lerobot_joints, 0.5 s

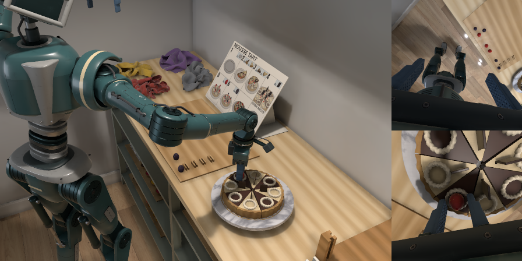R joints 89 117 -108 96 -92 72 -122, 181 -632 93, -1 0 -100, -98 -20 1, 36. L joints 150 5 -109 75 -30 98 -117, 352 -18 520, 0 0 -100, 0 -100 0, 110. Torso joints 487. Base. Camera -751 -914 928, 74 36 -57, 43 -90 0
{"right_j1.pos": 88.5, "right_j2.pos": 117.2, "right_j3.pos": -107.7, "right_j4.pos": 96.4, "right_j5.pos": -91.8, "right_j6.pos": 71.6, "right_j7.pos": -122.3, "right_grip.pos": 33, "left_j1.pos": 150.3, "left_j2.pos": 5.5, "left_j3.pos": -109.3, "left_j4.pos": 74.9, "left_j5.pos": -30.0, "left_j6.pos": 98.2, "left_j7.pos": -116.9, "left_grip.pos": 100, "t1.pos": 486.5, "forward.pos": 0.0, "left.pos": 0.0, "turn_left.pos": 0.0}

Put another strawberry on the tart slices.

{"right_j1.pos": 88.6, "right_j2.pos": 119.6, "right_j3.pos": -101.1, "right_j4.pos": 105.2, "right_j5.pos": -92.8, "right_j6.pos": 78.4, "right_j7.pos": -115.1, "right_grip.pos": 33, "left_j1.pos": 150.3, "left_j2.pos": 5.5, "left_j3.pos": -109.3, "left_j4.pos": 75.1, "left_j5.pos": -30.0, "left_j6.pos": 98.0, "left_j7.pos": -116.9, "left_grip.pos": 100, "t1.pos": 487.4, "forward.pos": 0.0, "left.pos": 0.0, "turn_left.pos": 0.0}
